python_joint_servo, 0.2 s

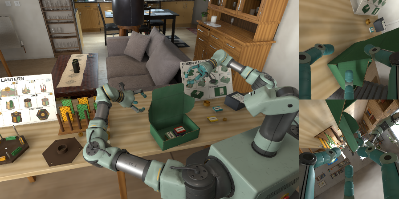R joints 97 39 -80 60 -60 96 58, 596 -141 1094, -5 91 -42, -43 36 83, 37, tips 0 -26 146, 23 13 147, -23 13 146. L joints 78 43 -56 78 -91 86 -73, 613 159 1009, 19 -80 -57, 9 -56 82, 63, tips 0 40 146, 35 -20 147, -34 -20 147. Torso joints 263. Base. Camera -181 480 1605, 75 -35 -56, -42 -91 1
right.servo_j([1.686, 0.683, -1.403, 1.049, -1.055, 1.676, 1.006])
right.gripper.move(0.037)
right.move_thumb(0.000, -0.026, 0.146)
right.move_index(0.023, 0.013, 0.147)
right.move_middle(-0.023, 0.013, 0.146)
left.servo_j([1.365, 0.754, -0.982, 1.357, -1.584, 1.508, -1.279])
left.gripper.move(0.063)
left.move_thumb(0.000, 0.040, 0.146)
left.move_index(0.035, -0.020, 0.147)
left.move_middle(-0.034, -0.020, 0.147)
torso.move(0.263)
base.move(0.000, 0.000, 0.000)

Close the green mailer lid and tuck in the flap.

right.servo_j([1.654, 0.642, -1.394, 1.083, -1.041, 1.599, 1.067])
right.gripper.move(0.032)
right.move_thumb(0.000, -0.024, 0.146)
right.move_index(0.020, 0.012, 0.146)
right.move_middle(-0.021, 0.012, 0.146)
left.gripper.move(0.064)
left.move_thumb(0.000, 0.039, 0.146)
left.move_index(0.034, -0.020, 0.147)
